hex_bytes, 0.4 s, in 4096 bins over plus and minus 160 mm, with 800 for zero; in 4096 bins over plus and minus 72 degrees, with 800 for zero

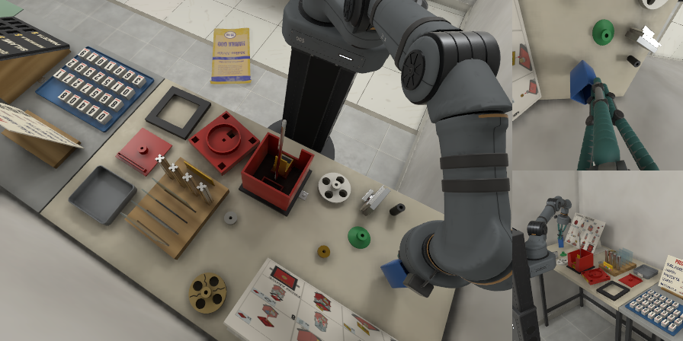R 326 626 76, 22 97 9, -38 0 92, 7. Base. Camera 754, -1 91 41, 100 1 0

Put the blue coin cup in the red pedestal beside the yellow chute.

9F4B625517D580371BFFC800800800
